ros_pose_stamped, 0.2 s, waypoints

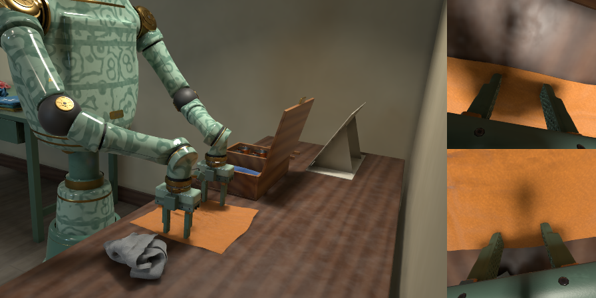R 450 -117 18, 0 0 -100, 100 8 0, 50. L 434 120 17, 1 -1 -100, 100 6 1, 52. Base. Camera 946 -898 516, -42 87 -28, 89 45 7
right_pose: {position: {x: 0.4499, y: -0.1166, z: 0.0177}, orientation: {x: 0.678, y: 0.735, z: -0.002, w: 0.000}}
right_gripper: {position: 0.0500}
left_pose: {position: {x: 0.4344, y: 0.1197, z: 0.0167}, orientation: {x: 0.686, y: 0.727, z: -0.002, w: 0.007}}
left_gripper: {position: 0.0518}
base: {forward: 0.0000, left: 0.0000, turn_left: 0.000}

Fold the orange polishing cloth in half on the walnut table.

right_pose: {position: {x: 0.4494, y: -0.1162, z: 0.0153}, orientation: {x: 0.678, y: 0.735, z: -0.002, w: 0.000}}
left_pose: {position: {x: 0.4348, y: 0.1197, z: 0.0143}, orientation: {x: 0.686, y: 0.727, z: -0.002, w: 0.008}}
base: {forward: 0.0001, left: 0.0000, turn_left: 0.000}
